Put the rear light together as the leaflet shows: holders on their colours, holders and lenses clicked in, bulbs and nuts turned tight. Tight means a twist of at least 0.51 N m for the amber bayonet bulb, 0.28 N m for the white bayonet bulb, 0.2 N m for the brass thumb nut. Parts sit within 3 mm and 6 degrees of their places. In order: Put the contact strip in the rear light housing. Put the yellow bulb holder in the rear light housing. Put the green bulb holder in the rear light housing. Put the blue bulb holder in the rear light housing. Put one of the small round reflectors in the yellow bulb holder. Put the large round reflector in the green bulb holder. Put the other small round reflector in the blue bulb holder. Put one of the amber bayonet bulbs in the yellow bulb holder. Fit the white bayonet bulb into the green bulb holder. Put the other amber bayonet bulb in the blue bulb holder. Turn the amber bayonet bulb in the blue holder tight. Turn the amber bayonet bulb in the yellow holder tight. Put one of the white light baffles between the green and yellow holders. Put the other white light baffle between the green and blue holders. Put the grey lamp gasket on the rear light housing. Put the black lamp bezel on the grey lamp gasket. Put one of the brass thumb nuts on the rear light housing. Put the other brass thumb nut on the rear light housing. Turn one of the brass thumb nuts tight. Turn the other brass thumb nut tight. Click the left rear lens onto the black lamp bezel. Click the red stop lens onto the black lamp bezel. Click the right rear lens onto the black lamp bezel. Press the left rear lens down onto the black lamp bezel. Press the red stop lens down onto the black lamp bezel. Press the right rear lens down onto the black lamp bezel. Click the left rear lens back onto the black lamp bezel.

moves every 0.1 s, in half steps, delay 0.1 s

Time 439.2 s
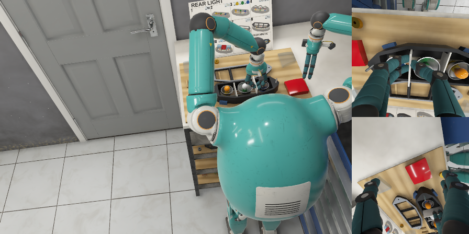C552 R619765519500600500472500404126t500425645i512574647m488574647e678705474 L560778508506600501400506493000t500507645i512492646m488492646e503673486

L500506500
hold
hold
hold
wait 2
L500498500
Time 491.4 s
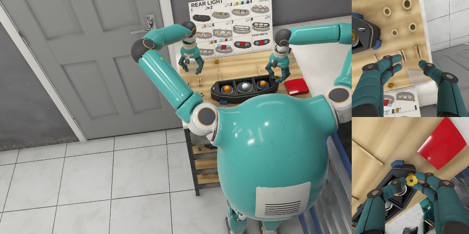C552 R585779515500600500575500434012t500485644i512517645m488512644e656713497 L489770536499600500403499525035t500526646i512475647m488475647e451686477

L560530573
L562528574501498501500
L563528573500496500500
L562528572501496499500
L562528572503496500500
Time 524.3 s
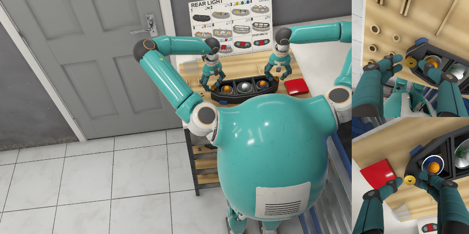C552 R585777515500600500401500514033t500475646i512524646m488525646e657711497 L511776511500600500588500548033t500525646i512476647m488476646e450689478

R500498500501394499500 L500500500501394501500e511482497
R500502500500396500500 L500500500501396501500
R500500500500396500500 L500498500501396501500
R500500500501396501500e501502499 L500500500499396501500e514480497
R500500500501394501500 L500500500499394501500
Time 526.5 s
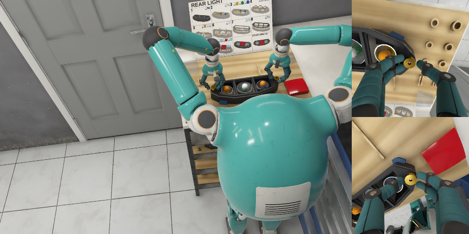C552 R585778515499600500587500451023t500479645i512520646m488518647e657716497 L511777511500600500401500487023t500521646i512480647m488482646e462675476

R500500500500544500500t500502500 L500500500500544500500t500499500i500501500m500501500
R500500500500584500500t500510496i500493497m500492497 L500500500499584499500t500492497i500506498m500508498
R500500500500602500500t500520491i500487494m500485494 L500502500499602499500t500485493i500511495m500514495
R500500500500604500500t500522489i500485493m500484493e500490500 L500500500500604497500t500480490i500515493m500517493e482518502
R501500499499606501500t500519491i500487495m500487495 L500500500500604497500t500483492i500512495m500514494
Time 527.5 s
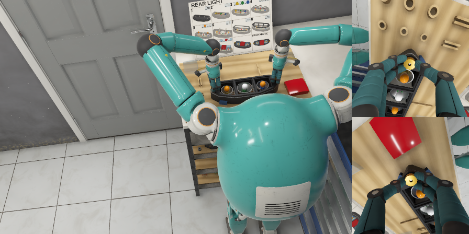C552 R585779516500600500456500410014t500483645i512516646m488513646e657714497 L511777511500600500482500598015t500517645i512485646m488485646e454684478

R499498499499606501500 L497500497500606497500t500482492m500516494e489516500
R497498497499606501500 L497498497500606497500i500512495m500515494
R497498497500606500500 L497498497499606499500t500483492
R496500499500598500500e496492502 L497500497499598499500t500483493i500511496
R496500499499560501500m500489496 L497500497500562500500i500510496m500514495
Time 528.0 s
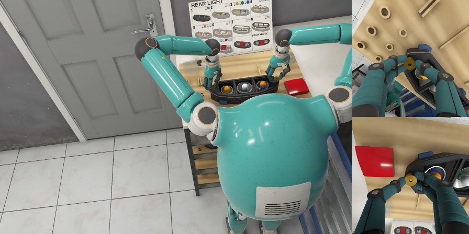C552 R586779516501600500401501489014t500483645i512516646m488513646e657713497 L511777511500600500573500568015t500517645i512485646m488486646e451689479

R496498499499522501500t500518493
hold
Lt500484493i500509497m500512495
R494498500501506501500t500517493i500489496m500490496 L496500499500506500500
R494498500501544501500t500516493 L496500499499544499500t500485494i500508497e499500499
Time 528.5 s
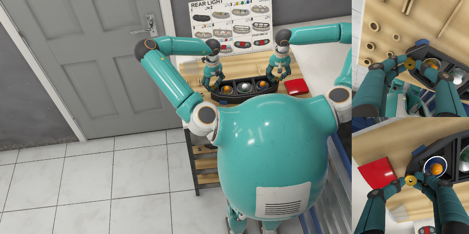C552 R586779515501600500401501516014t500483645i512516646m488512646e657712497 L511777511500600500589500545015t500518645i512485646m488486646e451690479

R496498499500582500500i500490497m500491497 L496500499499584499500
R494498500499600501500t500515494 L497500500499600499500
R494500500499604501500e497490500 L497500500500604497500m500511495e493512502
R494500500500606500500i500491497m500492497 L497498500500606497500
R494498500500606500500t500514494i500492497 L497498500500604497500
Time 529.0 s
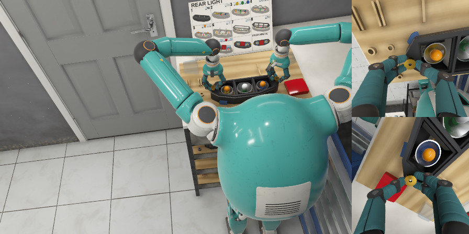C552 R586779515501600500437501577015t500482645i512515646m488512646e656711497 L511778511500600500597500475015t500518645i512485646m488486646e449692480

R493498502501604501500m500493497 L497500500499604499500e496510502
R493498502501606501500 L497500500500606500500
R494498500500606503500 L497498500501606499500
R494500500499606501500m500491497e499490499 L497498500500606497500e494508500
R496498502499604501500t500514494i500490496m500490496 L497500500499606499500
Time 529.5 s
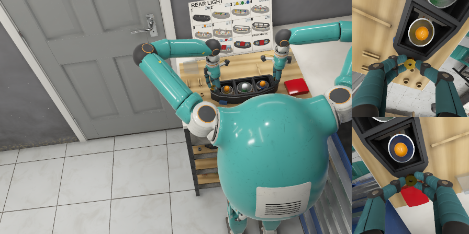C552 R586779515501600500531500595015t500483645i512516646m488514646e656709496 L511777511500600500532500405015t500518645i512485646m488486646e448696480

R496498502500604500500t500515494i500489496 L499500501499606499500t500484493i500509497m500512495
R496498502500606500500m500489496 L499498501499604499500e494508500
R497498503500600500500 L499498501499598499500
R497498503501562501500 L499498501500562500500
R499498501501522501500 L499500501500522500500
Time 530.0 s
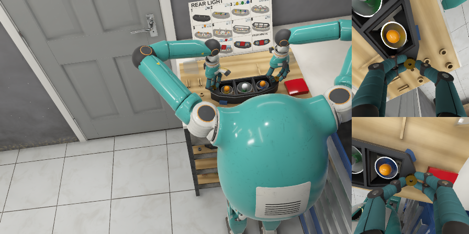C552 R585779515500600499596500528014t500483645i512516646m488513646e655707496 L511777511500600500440500420015t500517645i512485646m488486646e447699480

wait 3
Rt500514495i500489496m500491497
Rt500507497i500494498m500495498 Lt500492497i500505498m500507497
Rt500500499i500499500m500499500 Lt500499500i500501500m500501500
Rt500499500i500501500m500501500 Lt500502500i500498500m500499500
R499500501t500498500i500503500m500503500 Lt500503500i500497500m500497500
Rt500497500i500504500m500504500 Lt500503500i500496500m500496500
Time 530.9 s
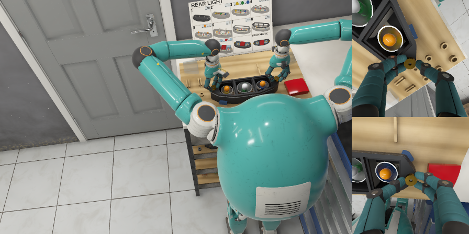C552 R585779515500600500598500519018t500482645i512517647m488515647e656707496 L511777511499600500432500426018t500519645i512484646m488485646e446699480

Rt500493500i500507500m500509500 L500500500t500506500i500493500m500492500
Rt500494500i500505500m500509500 Lt500504500
Lt500503500
Rm500502500
Lt500501500
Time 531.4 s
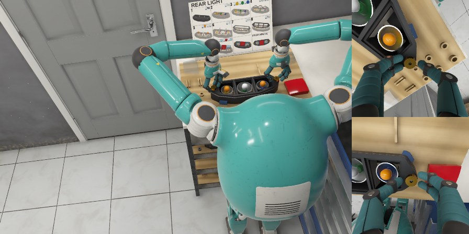C552 R585779515499600500598501519032t500475645i512524647m488525647e656707496 L511777511499600500432500426031t500525645i512476646m488477646e446699480

R500496500 L500496500
R500490500 L500490500
R500488500500476500500e497486497 L500488500500476500500
R500494500500434500500 L500494500500434500500e506486497
R500498500500406500500 L500498500501406501500
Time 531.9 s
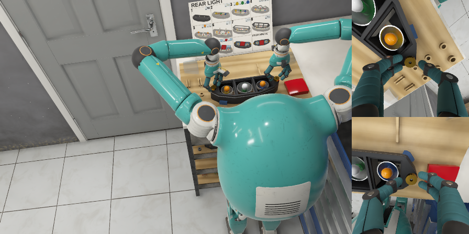C552 R585777515500600500597501526033t500475645i512524647m488525647e656705496 L511776511500600500438500422033t500526645i512476646m488476646e446698480

R500500500501396499500 L500500500501396501500
R500502500501394499500 L500500500501396501500e504490498
R500500500500396500500 L500498500500396503500
R500498500500394500500 L500500500500394503500e508486500
R500500500500394500500 L500500500501394501500
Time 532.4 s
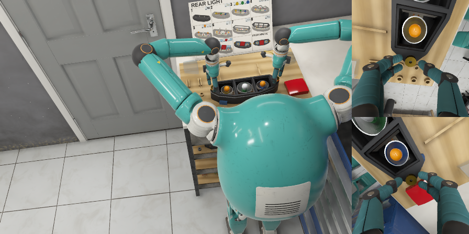C552 R585777515500600500535500594033t500475645i512524647m488525647e656708496 L511776511500600500527500404033t500526645i512476646m488476646e448695480

R500500500500394500500 L500500500501394501500e504484496
R500500500500396500500 L499502499500394500500
R500500500503396500500e503502500 L500498500501396501500
R500500500503394500500 L500498500500394503500
R500500500500394500500 L500500500500394503500e510482498
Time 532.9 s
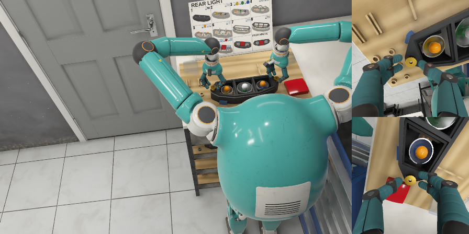C552 R585777515500600500441500581033t500475645i512524647m488525647e656710497 L511776511500600500596500471033t500526645i512476646m488476646e449691479

R500500500500394500500 L500500500501394501500
R500500500500394500500 L500500500501394501500
R500500500501396499500e500502500 L500500500501396501500e508484497
R500500500501396499500 L500500500500396503500
R500498500500394500500 L500498500500396503500
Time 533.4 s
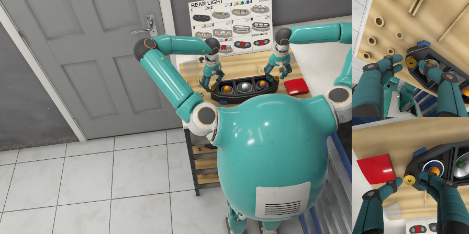C552 R585777515500600500400500494033t500475645i512524647m488525647e657712497 L511776511500600500576500565033t500526645i512476646m488476646e451687478

R500502500500394500500 L500500500500394500500e511484497
R500500500501394501500 L500500500501394501500
R500500500501394499500e501502499 L500500500501394501500
R500500500501396499500 L500500500500394503500
R500500500500394500500 L500500500500394503500
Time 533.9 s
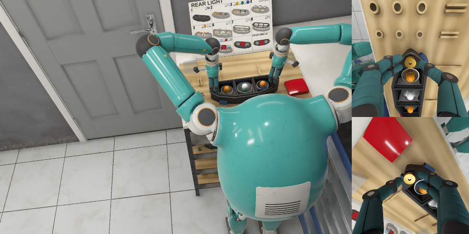C552 R585777515500600500451500413033t500475645i512524647m488525647e657714497 L511776511500600500487500599033t500526645i512476646m488476646e454683477

R501502499500394500500 L500502500501396501500e517478497
R500500500501396501500e501502501 L500498500501396501500
R500500500503396500500 L500498500500394500500
R500498500501394499500 L500500500501394501500
R500500500500394500500 L499500501500396503500
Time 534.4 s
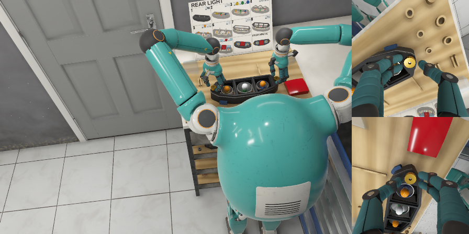C552 R585777515499600500547501412033t500475645i512524647m488525647e657716497 L511776511500600500410500543033t500526645i512476646m488476646e459677476

R500500500500420500500 L500500500499420501500
R500500500500462500500 L500500500500462500500
hold
hold
L500500500500500500500
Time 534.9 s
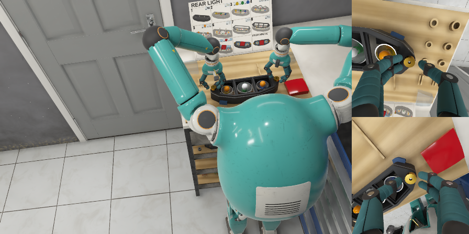C552 R585777515500600499587500451033t500475645i512524647m488525647e657718498 L511776511500600500401500487033t500526645i512476646m488476646e462674476

hold
hold
R500506500t500508500i500495500m500492500 L500506500t500492500i500508500m500505500
R500512500t500510500m500490500 L500512500t500490500i500510500e511498505
R500510500t500504500i500495500m500495500 L500510500t500495500i500504500e509500505
R500504500500506500500t500504500i500495500m500495500 L501504501500506500500t500496500i500505500m500505500
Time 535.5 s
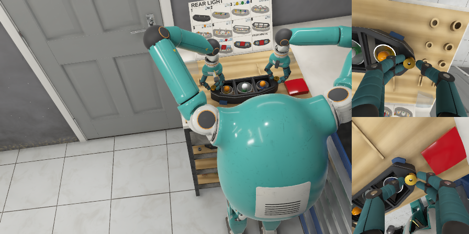C552 R585779515499600499587500451021t500481645i512520647m488518647e657718498 L511777511500600500401500487021t500518646i512482647m488480646e463674476

R500502500500540500500t500499500i500495500 L500502500500542500500t500500499i500499500m500505500
R500502500500578500500t500504499i500497499m500497499 L500502500499580499500t500499500i500501500m500502500
R501500501500596500500t500514494i500491496m500491496e501490501 L500500500500594497500t500492497i500506498m500504498
R500500500500600500500t500523490i500486494m500485493 L500500500500598497500t500485494i500511496m500509496e482516502
R501498499500598500500t500521490 L500500500499598499500t500480491i500515494m500513495
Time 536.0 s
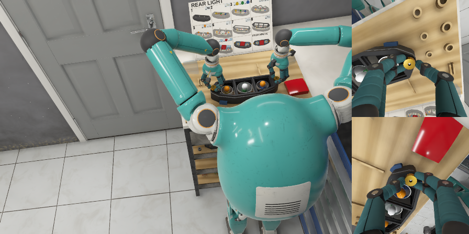C552 R585779516499600500545500411015t500483645i512516646m488514646e657717497 L511778511500600500410500544017t500517645i512483646m488483646e459678477

R501496499500598500500t500520491i500486495m500487495 L501498499500598500500m500513495
R500498500499600501500 L501498499501600499500
R500498500499598501500t500518492e499490499 L500498497500600497500t500482492i500514495m500514495
R499498499500598500500m500488495 L500500497499598499500
R499498499500600500500i500486495m500488496 L500500497499598499500i500513495e490512502
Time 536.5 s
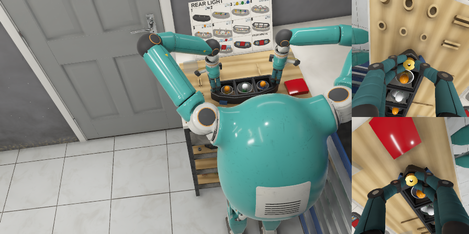C552 R586779516500600501456500410014t500484645i512517646m488513645e657716497 L511778511500600500482500598014t500516645i512485646m488484646e455683478

R499500499499600501500t500517493m500489496 L497498497499600499500
R496500499499598501500 L497500497499598499500
R496500499499598501500i500487495 L497500497499598499500t500483492i500511495m500512495
R496498499499592501500t500516493i500488496m500490497e496490502 L497498497499592499500e492510500
R497498497500558500500i500489496m500491497 L497498497500558500500
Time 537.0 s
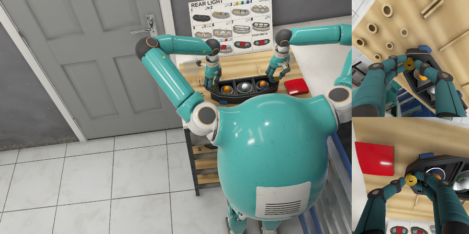C552 R586779516500600500402500482014t500483645i512516646m488513646e657715497 L512778511500600500568500573015t500516645i512485646m488484646e452688479

R494498497500520500500t500515493i500490496m500492497 L497498497500520500500
Rt500515494
Rt500514494i500491497m500493497
Rt500518492i500489496m500491496 Lt500479490i500514495m500515494
Rt500524489i500484494m500486494 Lt500474486i500518492m500519491
R496500499500504500500t500525487i500483493 L494500497500506500500t500473486i500519492
R496500499500538500500m500485493 L494498497500540500500m500520491
